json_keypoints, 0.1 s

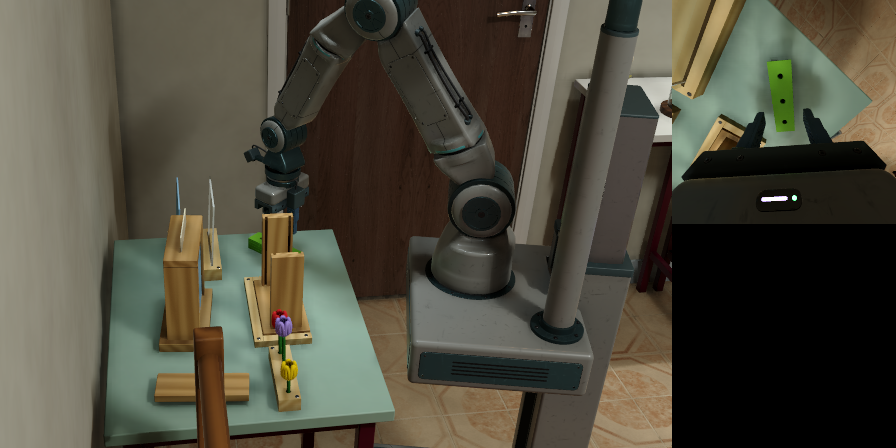R 425 -142 57, 0 0 -100, -56 -83 0, 54. Camera 264 1414 993, 3 -86 -50, -100 -6 5
{"arm": {"points": [424.9, -141.8, 177.1, 445.9, -111.5, 57.0, 404.4, -173.2, 57.1]}}

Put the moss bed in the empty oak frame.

{"arm": {"points": [424.6, -140.9, 167.0, 445.6, -110.5, 46.9, 404.1, -172.2, 47.0]}}
